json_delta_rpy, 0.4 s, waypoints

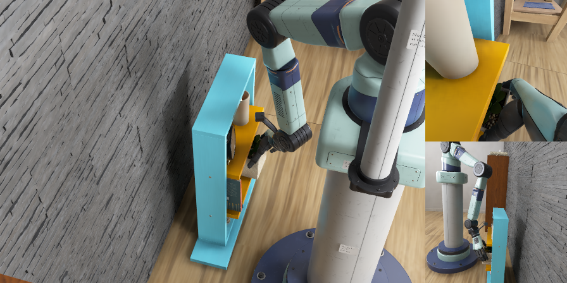R 305 315 238, -20 52 -83, 97 1 -23, 96, tips 16 -15 122, 21 102 125, 4 102 125, -12 103 122, -27 96 107. Camera -894 64 1608, 65 21 -73, 29 -96 -2

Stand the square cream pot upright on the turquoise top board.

{"arm": {"position": {"x": 0.2, "y": -2.4, "z": 0.7}, "rotation": {"roll": 0.0, "pitch": -0.2, "yaw": 0.0}, "thumb": {"thumb_x": 1.4, "thumb_y": -9.2, "thumb_z": -4.4}, "index": {"index_x": 0.1, "index_y": 10.5, "index_z": -4.8}, "middle": {"middle_x": 0.0, "middle_y": 9.3, "middle_z": -2.5}, "ring": {"ring_x": -0.1, "ring_y": 8.4, "ring_z": -2.6}, "little": {"little_x": 0.0, "little_y": 9.5, "little_z": -5.7}}}
